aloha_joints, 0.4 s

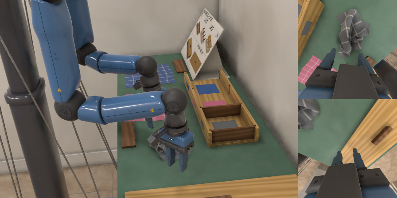R joints 16 -7 108 0 -102 -61, 380 -300 108, 0 0 -100, 71 -71 0, 36. L joints -42 -6 104 -2 -90 -21, 350 -15 95, 14 -8 -99, -88 -46 -9, 72. Torso joints 805. Base. Camera 280 -1188 825, 3 88 -47, 100 -7 -7
[-0.727, -0.100, 1.823, -0.033, -1.565, -0.369, 0.76, 0.273, -0.121, 1.894, -0.001, -1.773, -1.061, 0.38, 0.805, 0.000, 0.000, 0.000]

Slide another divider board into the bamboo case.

[-0.807, -0.195, 1.915, -0.008, -1.652, -0.568, 0.76, 0.273, -0.121, 1.894, -0.001, -1.772, -1.061, 0.38, 0.805, 0.000, 0.000, 0.000]
